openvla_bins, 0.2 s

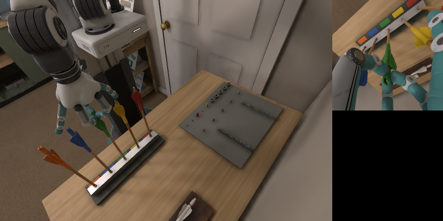R -209 17 502, 9 65 76, 71 49 -51, 7, tips 0 -11 132, 89 -29 145, 7 9 133, -8 10 132, -99 -32 141. Base. Camera 718, -11 -64 -76

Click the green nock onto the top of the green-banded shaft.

127 126 126 127 127 129 0 128 128 128 128 128 128 128 128 128 128 128 128 128 128 128 128 128 128
